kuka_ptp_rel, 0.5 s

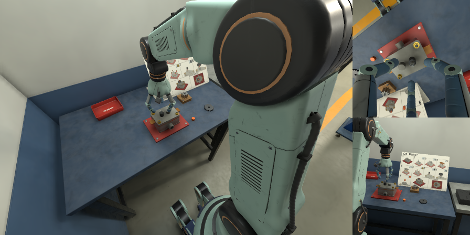R joints 1 6 97 1 65 -31, 441 -8 139, 0 1 -100, 87 50 0, 62, tips 0 -39 147, 34 20 147, -34 20 147. Torso joints 157. Camera 47 168 554, 55 -36 -76, -55 -84 0

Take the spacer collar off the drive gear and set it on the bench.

PTP_REL {A1 -0.29, A2 0.14, A3 0.02, A4 -0.06, A5 -0.17, A6 0.31}
